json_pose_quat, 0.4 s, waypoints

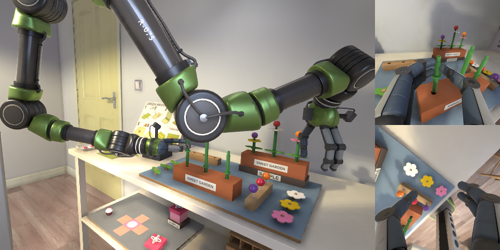R 544 -489 947, 0 0 -100, -62 -78 0, 79, tips 0 -49 146, 12 47 147, -12 47 147. L 453 -81 910, 95 -30 -6, -30 -95 3, 6, tips 0 12 145, 12 -11 146, -12 -12 147. Camera -75 -640 1114, 68 71 -16, 72 -69 3
{"right": {"position": [0.544, -0.489, 0.947], "rotation": [0.002, 0.944, -0.330, 0.000], "gripper": 0.079, "thumb": [0.000, -0.049, 0.146], "index": [0.012, 0.047, 0.147], "middle": [-0.012, 0.047, 0.147]}, "left": {"position": [0.453, -0.081, 0.910], "rotation": [0.114, 0.722, -0.098, 0.675], "gripper": 0.006, "thumb": [0.000, 0.012, 0.145], "index": [0.012, -0.011, 0.146], "middle": [-0.012, -0.012, 0.147]}}

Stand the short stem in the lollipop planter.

{"right": {"gripper": 0.080, "index": [0.012, 0.048, 0.147], "middle": [-0.012, 0.048, 0.147]}, "left": {"position": [0.453, -0.081, 0.897], "rotation": [0.116, 0.721, -0.096, 0.676], "gripper": 0.000, "thumb": [0.000, 0.008, 0.144], "index": [0.012, -0.009, 0.145], "middle": [-0.012, -0.009, 0.146]}}
